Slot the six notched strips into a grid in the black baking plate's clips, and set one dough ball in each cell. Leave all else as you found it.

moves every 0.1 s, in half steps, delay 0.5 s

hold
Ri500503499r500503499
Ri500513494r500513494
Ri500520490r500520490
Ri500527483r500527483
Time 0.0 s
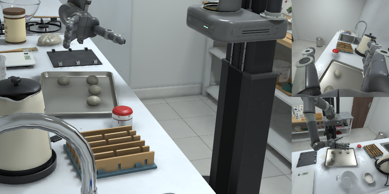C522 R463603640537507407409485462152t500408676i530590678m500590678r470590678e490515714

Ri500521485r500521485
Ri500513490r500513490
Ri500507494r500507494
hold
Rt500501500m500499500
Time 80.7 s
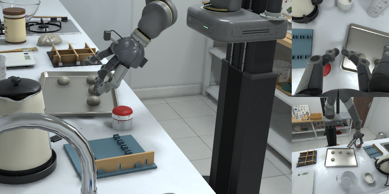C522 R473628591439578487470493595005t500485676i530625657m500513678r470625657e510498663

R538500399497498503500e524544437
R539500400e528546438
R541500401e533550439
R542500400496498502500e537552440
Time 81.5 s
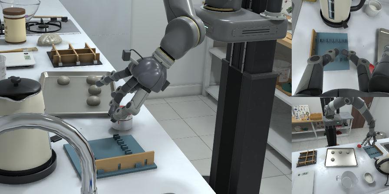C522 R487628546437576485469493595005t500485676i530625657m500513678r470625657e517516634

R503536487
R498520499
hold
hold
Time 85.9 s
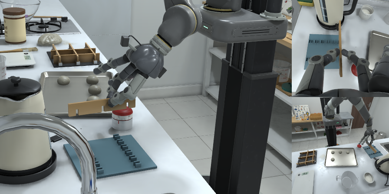C522 R483621560436575483468494595001t500488676i530625657m500512677r470625657e516506645

R464494603503502500500e505466566
R465494601e507468566
R467494602e510470566
R468494604e512470564
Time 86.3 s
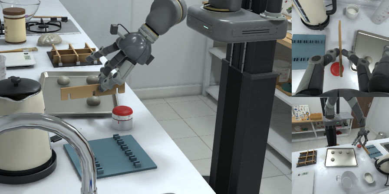C522 R475619583436575484469495595001t500488676i530625657m500512677r470625657e514496660

R468496604500502500500e514474561
R470498605e516478562
R471500603e517482561
R471500603503502500500e517484561
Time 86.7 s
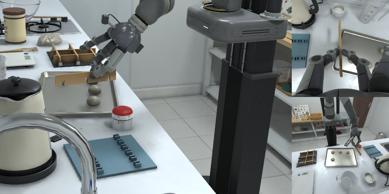C522 R467618606436575485470494595001t500488676i530625657m500512677r470625657e515488675

R473500605e517486561
R473500605500502500500
R475502604
R475502604
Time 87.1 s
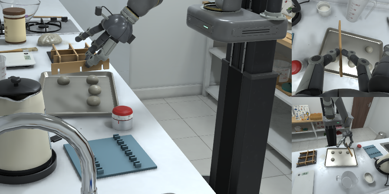C522 R460617629436575485471494595001t500488676i530625657m500512677r470625657e518483689

R477502606
R477504606500502500500
R477506606
R478506607e517510577
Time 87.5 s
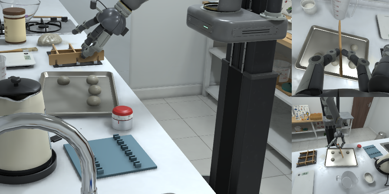C522 R455617652436575486471493596001t500488676i530625657m500512677r470625657e522479703

R480506606e520514579
R481506607
R481508607500502500500
R481508607
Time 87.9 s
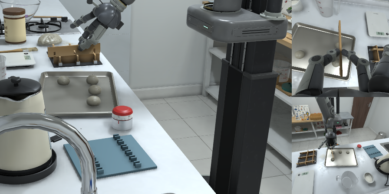C522 R450618675436575486472494596001t500488676i530625657m500512677r470625657e526479717

R483508605
R483508605
R483508605500502500500
R481508607
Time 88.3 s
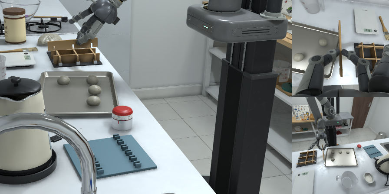C522 R446620699436576487472494596001t500488676i530625657m500512677r470625657e530481733

R483508605
R483508605502502501500
R481508607
R482512602
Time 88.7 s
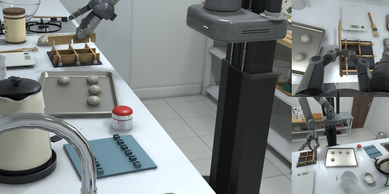C522 R442622722436576487473494596001t500488676i530625657m500512677r470625657e537487749

R484524591
R488536571499502502500
R493540543
R497534519
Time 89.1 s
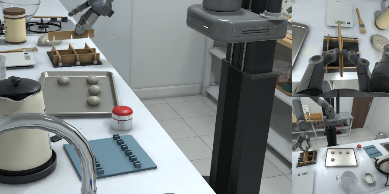C522 R438624746436576488474493596001t500488676i530625657m500512677r470625657e544494763

R500520503
hold
hold
hold
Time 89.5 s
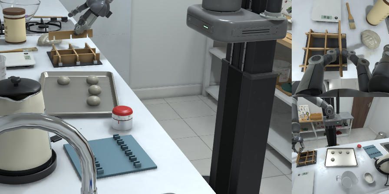C522 R435630764435575488474494596001t500488676i530625657m500512677r470625657e549506775

hold
hold
hold
R497506500503502500500
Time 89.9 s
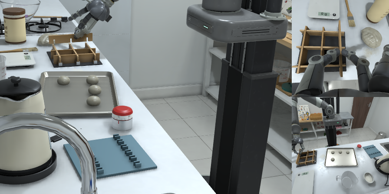C522 R435634765435575488475493597001t500488676i530625657m500512677r470625657e548510778

R496510499504504501500
R495510496
R500510500
R502508501
R500510500
R498514499
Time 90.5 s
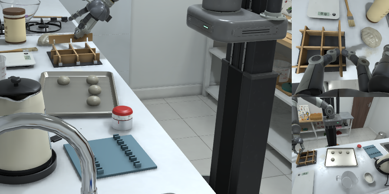C522 R435634765435575489475493597001t500488676i530625657m500512677r470625657e547510777

R500518500
R502516501
R500512500
R501510498
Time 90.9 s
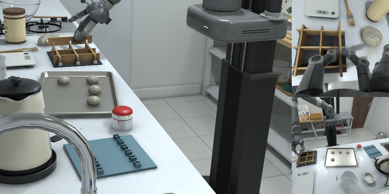C522 R434636765435575491477491597001t500488676i530625657m500512677r470625657e545510777

R501512498
R500514500
R500518500
R500516500
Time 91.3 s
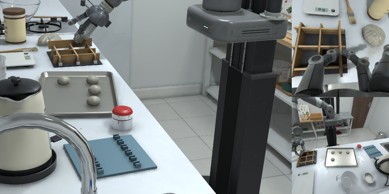C522 R434640765435575491477492597001t500488676i530625657m500512677r470625657e544513778

R500510500
R500506500
hold
hold
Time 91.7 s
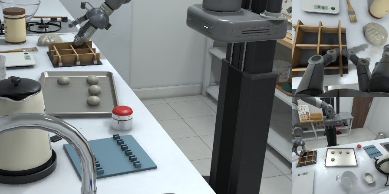C522 R434643765435575491477492597001t500488676i530625657m500512677r470625657e543515779

hold
hold
Rt500493498m500505499
hold
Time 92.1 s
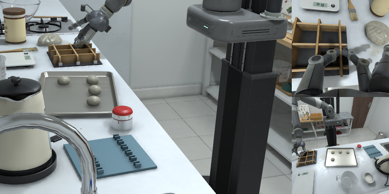C522 R434645765435575491477491597001t500488676i530625657m500512677r470625657e542517779

Rt500493498m500505499
Rt500490500m500507500
Rt500492502m500507502
Rt500495502m500505502
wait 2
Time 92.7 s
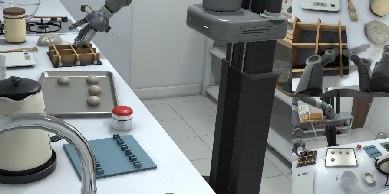C522 R434645765435575491477491597009t500483674i530625657m500515676r470625657e542517779

hold
R501480498t500491500m500509500
R500458497t500485500m500515500
R501434490
R501424474
R502442442499502502500
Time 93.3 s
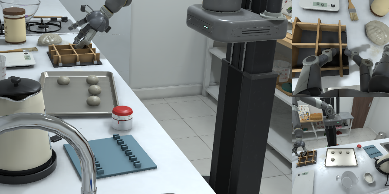C522 R434645765435575491477491597024t500475676i530625657m500522678r470625657e542517779

R502470408496502505500
R502494392496502505500
R504504392498502506500
R504506392
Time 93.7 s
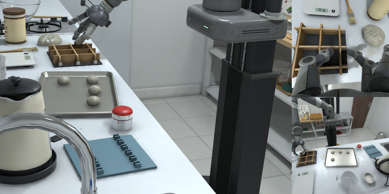C522 R434637764434575491477491597048t500464676i530625657m500535678r470625657e544510776

R504506392497500503500
R503506390496502505500
R503506390496502505500
R503506393497500503500
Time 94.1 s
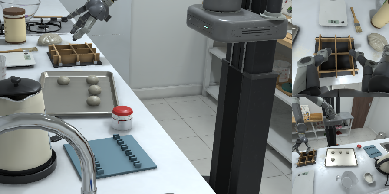C522 R435629747433573491478493597054t500460676i530625657m500537678r470625657e541500767

R503506390499500504500
R504506392499502504500
R504506392496502505500
R503506390496502505500
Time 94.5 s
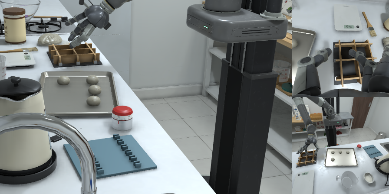C522 R435630723430571490480494598054t500460676i530625657m500537678r470625657e530498758

R503508393
R504516402499500504500
R502526416
R501532449497502503500
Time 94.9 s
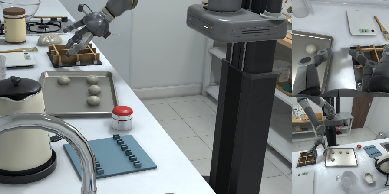C522 R436631699428568490481495598054t500460676i530625657m500537678r470625657e517500747

R501532480
R501520496
hold
hold
